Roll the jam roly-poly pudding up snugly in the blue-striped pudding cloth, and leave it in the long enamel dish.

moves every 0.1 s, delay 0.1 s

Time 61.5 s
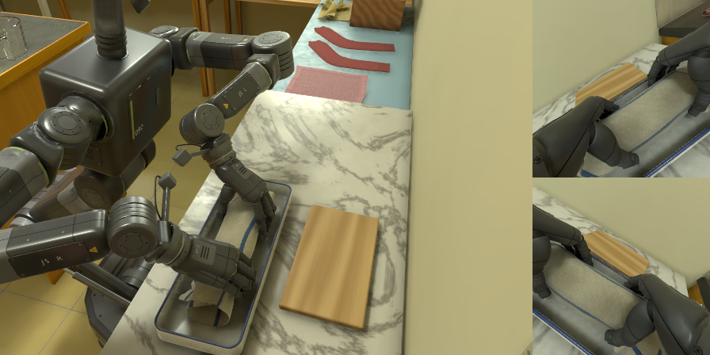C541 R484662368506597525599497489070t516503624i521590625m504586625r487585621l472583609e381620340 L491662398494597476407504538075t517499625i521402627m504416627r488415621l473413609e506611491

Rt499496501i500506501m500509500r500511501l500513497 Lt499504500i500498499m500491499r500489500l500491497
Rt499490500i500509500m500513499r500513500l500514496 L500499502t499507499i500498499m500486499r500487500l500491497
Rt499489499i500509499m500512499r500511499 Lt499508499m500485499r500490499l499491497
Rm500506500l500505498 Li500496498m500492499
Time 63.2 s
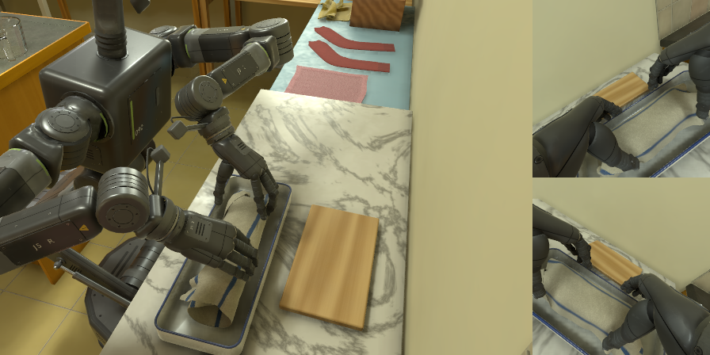C541 R484646368506597524599497489093t515493624i521600625m504601626r487601621l472600605e384621339 L491646399494597476407504538089t515505624i521402626m504401625r488402621l472402606e505602492

R495454488 L503454514e488454519
R495457487 L503457516e489463518
R496466489 L503465513e493477514
R498476493 L502475509e496488508
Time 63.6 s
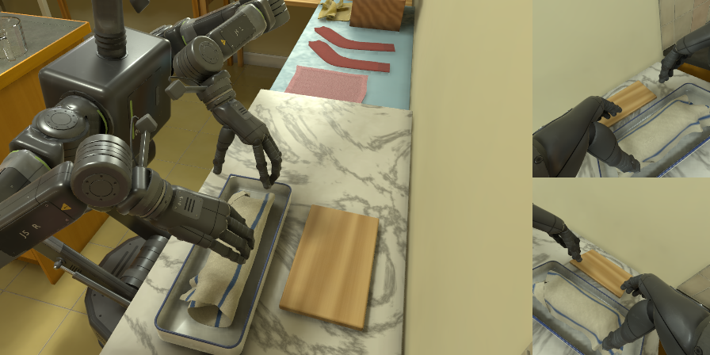C541 R483629363506597525599497489093t515493624i521600625m504601626r487601621l472600604e390622338 L493629403494597476407504538092t515507624i521400626m504400625r488399621l473401605e501584499

R499488498 L501488505
R499495500
R499498501
hold
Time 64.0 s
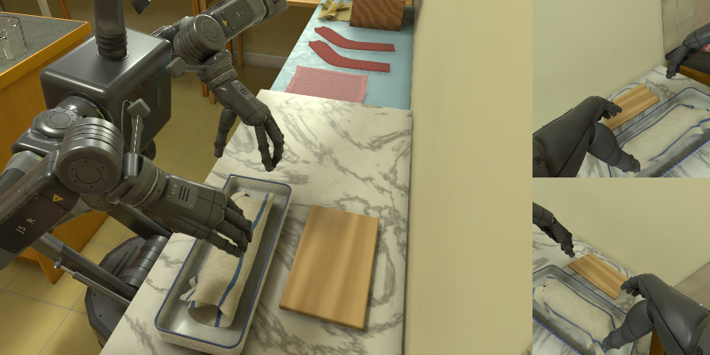C541 R482623361506597525599497489093t515493624i521600625m504601626r487601621l472600604e394623338 L493623406494597476407504538092t515507624i521400626m504400625r488399621l473401605e500581502

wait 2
R500499502
R501499503
L499500501
hold
R499498502
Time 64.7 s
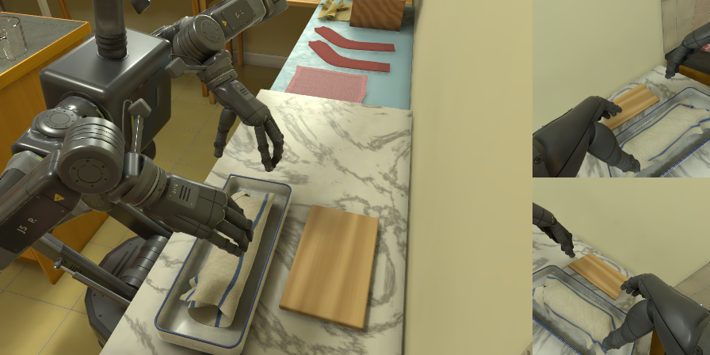C541 R483623361506597525599497489093t515493624i521600625m504601626r487601621l472600604e394623338 L493623405494597476407504538092t515507624i521400626m504400625r488399621l473401605e500581502

hold
hold
hold
hold
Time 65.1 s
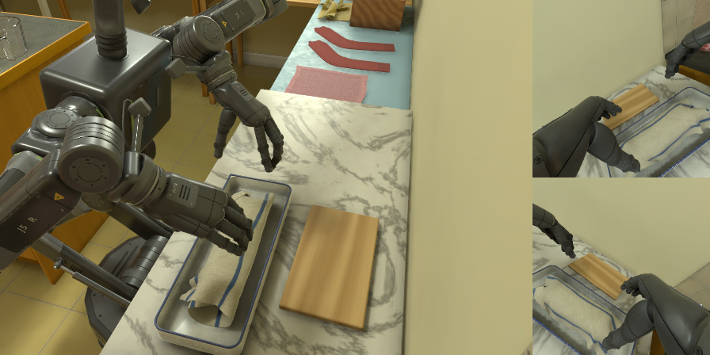C541 R483623361506597525599497489093t515493624i521600625m504601626r487601621l472600604e394623338 L493623405494597476407504538092t515507624i521400626m504400625r488399621l473401605e500581502

hold
hold
hold
hold
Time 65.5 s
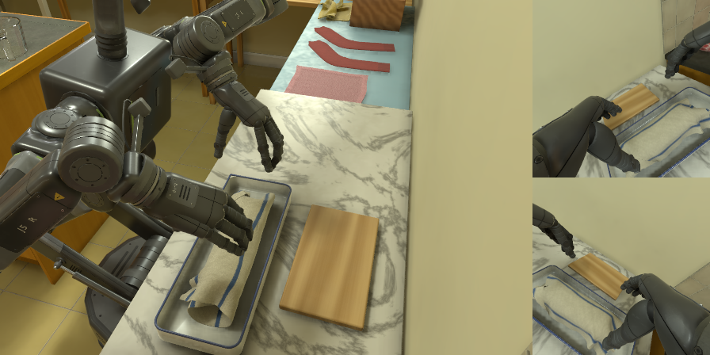C541 R483623361506597525599497489093t515493624i521600625m504601626r487601621l472600604e394623338 L493623405494597476407504538092t515507624i521400626m504400625r488399621l473401605e500581502

done
